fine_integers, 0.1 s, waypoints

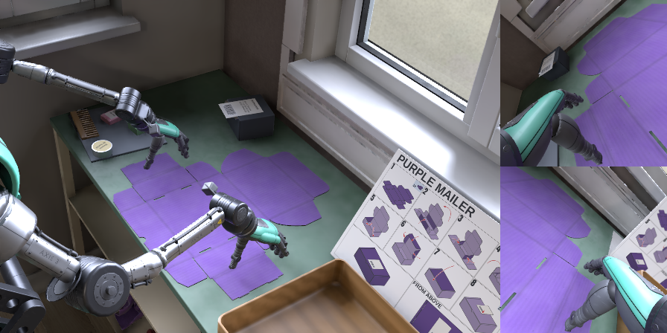R 605 -203 32, -8 1 -100, 100 3 -8, 96, tips 15 -12 123, 21 106 124, 4 106 125, -13 107 122, -28 104 102. L 595 213 38, -6 -1 -100, -100 -4 6, 96, tips 15 12 123, 21 -106 124, 4 -106 125, -13 -107 122, -28 -104 102. Base. Camera -32 -1057 1141, 45 64 -62, 83 -55 5
60457,-20254,3172,-21492,-22034,812,9600,1497,-1208,12305,2109,10568,12423,396,10635,12532,-1253,10671,12162,-2814,10437,10222,59499,21251,3826,22249,-21426,-589,9600,1514,1202,12308,2107,-10569,12422,400,-10623,12529,-1250,-10687,12156,-2810,-10442,10219,0,0,0

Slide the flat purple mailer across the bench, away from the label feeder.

60392,-20250,2576,-21494,-22032,806,9600,1492,-1200,12307,2113,10562,12425,393,10631,12533,-1256,10665,12164,-2816,10434,10224,59451,21315,3172,22251,-21424,-592,9600,1514,1201,12308,2107,-10569,12422,400,-10624,12529,-1251,-10687,12156,-2810,-10442,10219,-5,26,-2
